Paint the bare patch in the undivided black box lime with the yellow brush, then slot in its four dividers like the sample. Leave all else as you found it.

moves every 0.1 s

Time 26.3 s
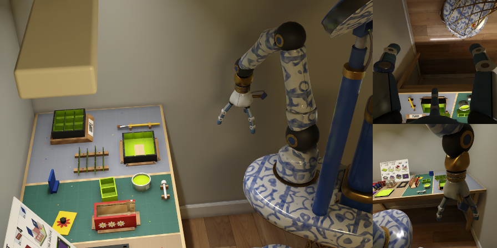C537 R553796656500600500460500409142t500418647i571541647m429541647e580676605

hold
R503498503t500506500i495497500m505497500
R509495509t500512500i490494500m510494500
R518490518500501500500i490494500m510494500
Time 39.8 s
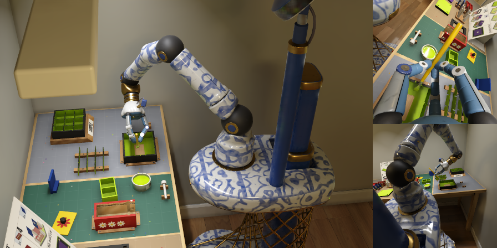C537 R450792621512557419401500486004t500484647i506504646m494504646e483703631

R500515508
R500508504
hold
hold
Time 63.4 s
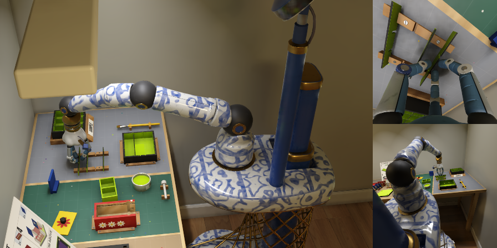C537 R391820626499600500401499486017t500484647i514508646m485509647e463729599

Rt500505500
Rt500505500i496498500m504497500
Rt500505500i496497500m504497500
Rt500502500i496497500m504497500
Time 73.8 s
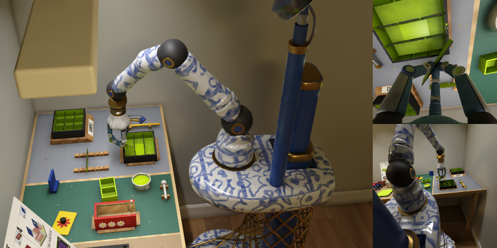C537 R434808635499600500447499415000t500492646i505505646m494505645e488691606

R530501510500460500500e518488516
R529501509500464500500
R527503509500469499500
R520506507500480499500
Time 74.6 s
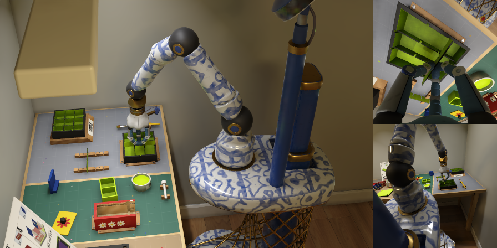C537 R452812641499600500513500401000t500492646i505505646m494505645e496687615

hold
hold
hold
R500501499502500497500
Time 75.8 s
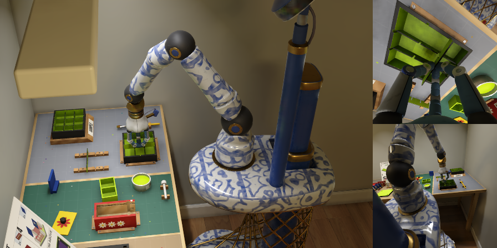C537 R452814641501600504513504401000t500492646i505505646m494505645e493688612

R500502501
R500502501500500501500
R501503500
hold
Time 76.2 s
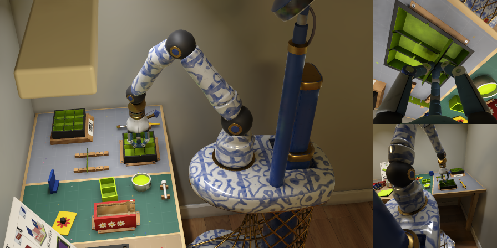C537 R452815641499600504513504401000t500492646i505505646m494505645e493688613

hold
hold
R500504500
R500509500t500516491i482488487m518488487
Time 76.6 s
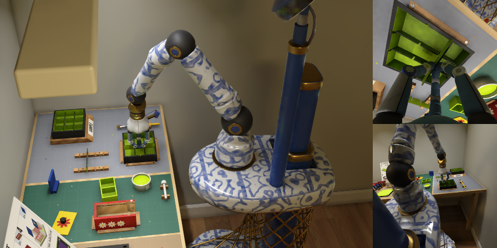C537 R452815641499600504513504401000t500492646i505505646m494505645e493689613

R500509500t500506497i494496496m506496496
R500506500t500499500i501500500m499500500
R500503499t500499500i501501500m499501500
R500502498t500498500i501500500m499500500
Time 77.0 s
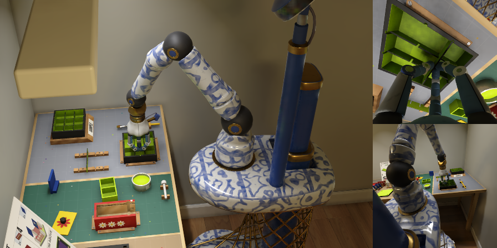C537 R452819641499600504513504401003t500490647i507506646m493506646e491690614

Rt500498499i502501499m498501499
Rt500497499i503501499m498501499
Rt500497499
Rt500498500m498501500
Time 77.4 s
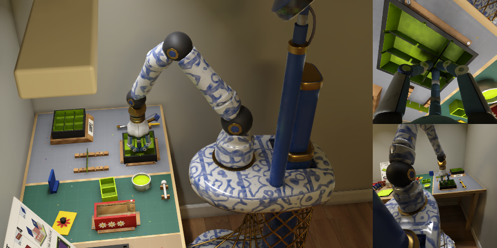C537 R452819641499600504513504401008t500487646i509507645m491507645e491690614

Ri503501501m498500501
Ri503500501m497500501
hold
R500497500m498500501
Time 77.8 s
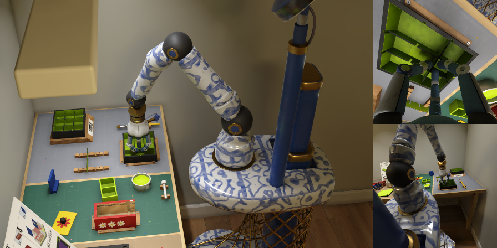C537 R452819641499600504513504401012t500486646i512507646m489507646e491690614

R500493500t500498500i502501500m498501500
R497486499500503500500i502501500m498501500
R493480499500507500500m498501500
R482482496499517500500
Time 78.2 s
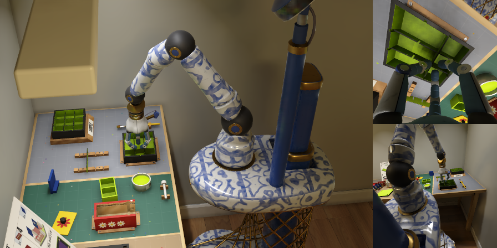C537 R451814640499600504509504400016t500484646i513508646m487508646e494688612

R468489492499530501500
R459496489500538501500
R456500488500541500500e473521479
R455501489499543501500e472525479
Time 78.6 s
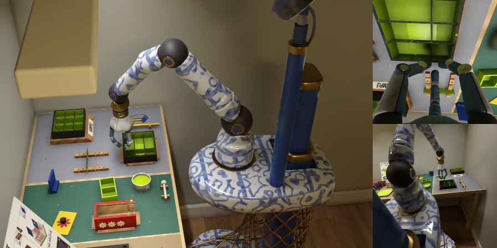C537 R437811637500600503465503406017t500484646i514508646m486509646e486694605

R454501489499544501500
R455500488499544501500
R455500488499543502500
R457502489500539502500
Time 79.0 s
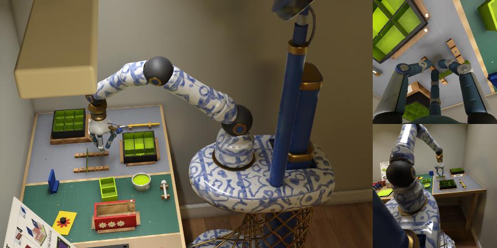C537 R415811631501600500411501454017t500484646i514508646m486509646e475706598

R459505490500533501500
R468506492499522501500
R479506495499510501500
R489504498
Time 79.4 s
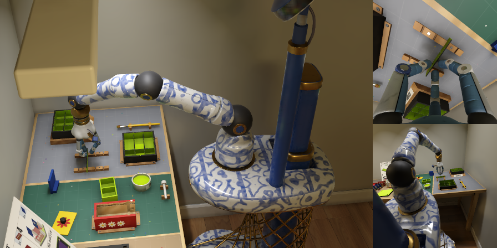C537 R401812627501600500401501485017t500484646i514508646m486509646e467718596

hold
R500500500500500501500
hold
R500500500
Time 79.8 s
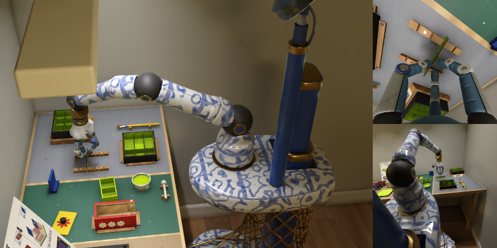C537 R400813627500600500401500487017t500484646i514508646m486509646e467718597

R500504500
R500508501
R500511501
R500513501
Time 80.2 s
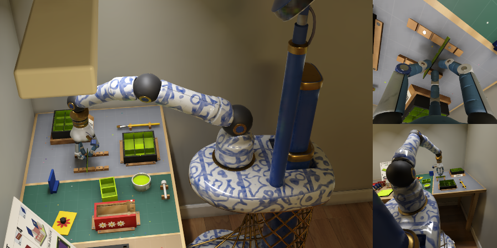C537 R400816627500600500401500486017t500484646i514508646m486509646e466720597

R500511500
R500509500
R500505500t500504500i496498500m503498500
R500502500
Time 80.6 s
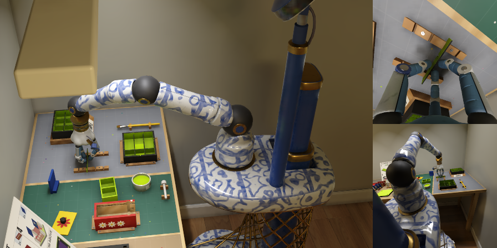C537 R399820627500600500401500486017t500484646i514508646m486509646e465722597

R500501500t500504500i496497500m503498500
Rt500504500i496497500m504498500
Rt500504500i496497500m504498500
Rt500502500i496497500m504498500
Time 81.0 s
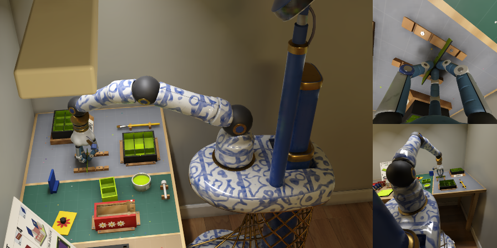C537 R399821627500600500401500486006t500489647i509506647m490506647e465722597

Rt500499500i501500500m504497500
R500498500m504497500
R500495500m504497500
R500487500t500507497i491495496m506496496
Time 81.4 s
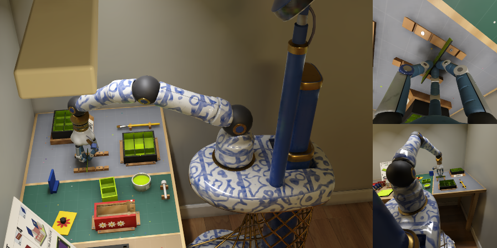C537 R399820627500600500401500486005t500487647i510506647m494505647e466722597

R500479501t500516492i481489488m515490488
R505475503500496500500t500522487i473485480m522486480
R510473505500490500500t500521487i475485480m523486480e511479497
R521480511500480500500
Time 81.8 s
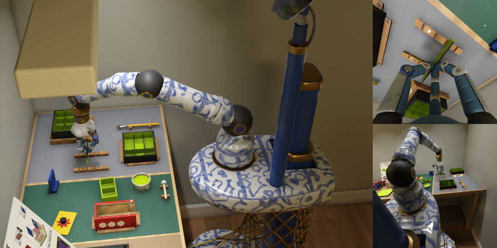C537 R401811628500600500402500482000t500490646i506504646m495504646e469715597

R533491516500469500500t500520488
R541498521500462500500
R544500522501460499500
R544500522501459499500
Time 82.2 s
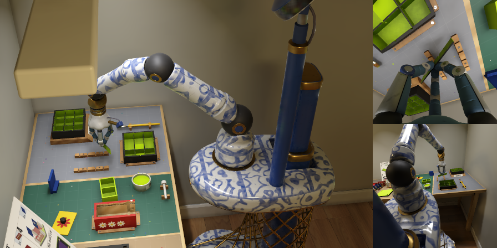C537 R418808636499600500425499434000t500490646i505504645m495504646e478702603

R544500522500458499500
R544501522500458499500
R543501522500459499500
R541501521500462499500e521486518
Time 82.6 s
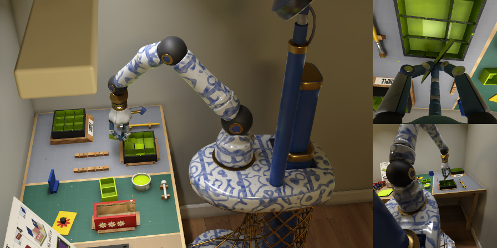C537 R437808646499600500478500402000t500490646i505504645m495503646e488692613

R539502520500467499500
R529505515500478500500
R518507509500489500500
R508507504
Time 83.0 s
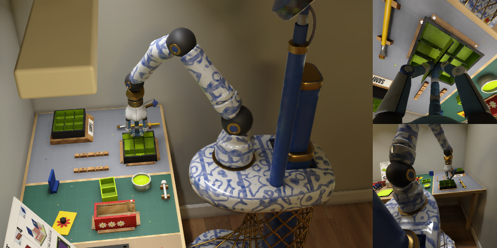C537 R450810653499600500513500401000t500490646i505504645m495503646e494689619

R502506501
hold
R500501500
hold
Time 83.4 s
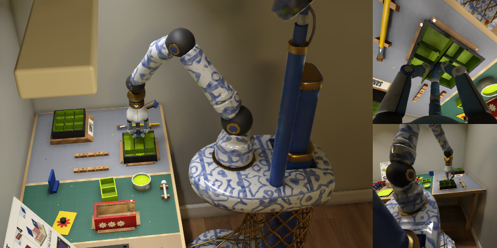C537 R450812653499600500513500401000t500490646i505504645m495503646e493690620

hold
R500500500502498503500
R500500499503497505500
R500501499502498502500
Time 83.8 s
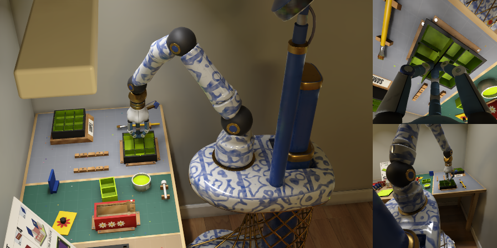C537 R450812653495600502516503401000t500490646i505504645m495503646e495689619

R500502500501500499500
R499503501500500498500
R500503500
hold
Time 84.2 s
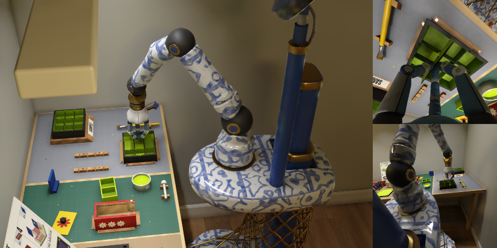C537 R450813653497600503516503401000t500490646i505504645m495503646e493690619

R500501498
R500501499500500502500
R500501500500500504500
R500501501
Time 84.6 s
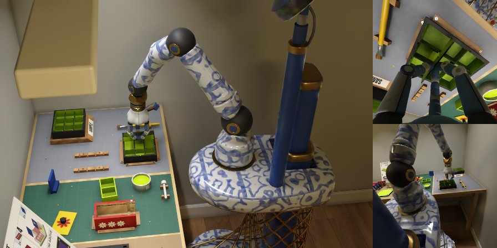C537 R450814653494600503516504401000t500490646i505504645m495503646e494689620

R499501502500500502500
R500502501
R501503500
hold
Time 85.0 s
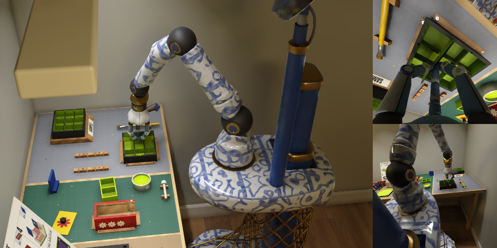C537 R450815653493600503516504401000t500490646i505504645m495504646e494689621

hold
hold
R500504500
R500509500t500515491i481489486m518489486
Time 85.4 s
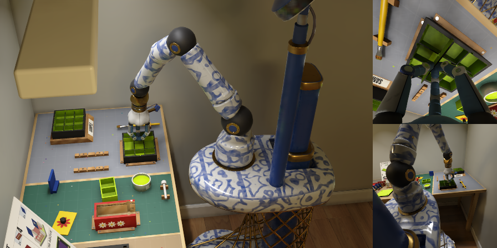C537 R450815653493600503516504401000t500490646i505504645m495504646e494690621

R500509500t500505497i493496496m506496496
R500507500t500499500i501500500m499500500
R500504499t500499500i501500500m499500500
R500502499t500499500i502501500m499501500
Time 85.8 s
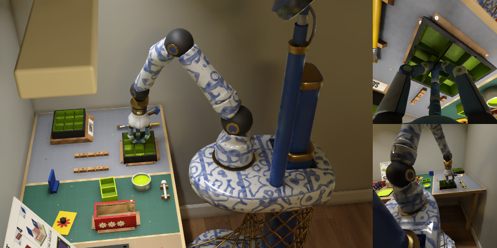C537 R450819653493600503516504401003t500488646i507505646m493505646e492691622

Rt500498499m499501499
Rt500498499i502501499m498501499
Rt500498499
Rt500499500i503501500m497501500
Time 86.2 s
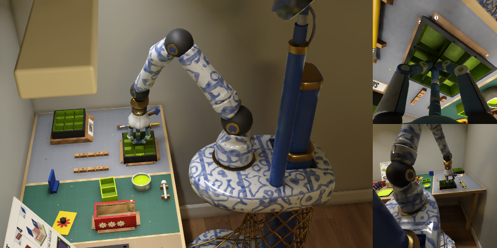C537 R450819653493600503516504401007t500486646i508506645m492506645e492691622

Rt500500501i503501501m497501501
R500499500i503501501m497501501
R500496500
R500491500
